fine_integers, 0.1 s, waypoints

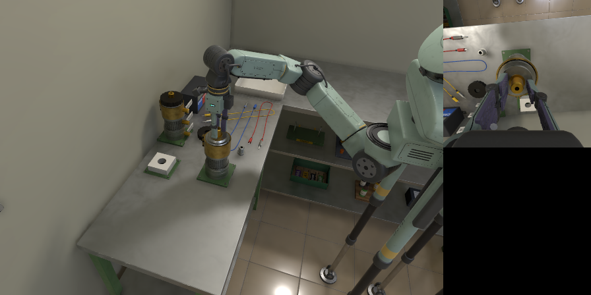R 745 71 214, 0 0 -100, 7 100 0, 36. Base. Camera 491 809 822, 23 -71 -66, -94 -33 3
74500,7082,21351,-1137,-31372,-7,3628,0,0,0

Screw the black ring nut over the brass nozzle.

74502,7070,21280,-927,-31429,14,4302,22,-12,-1
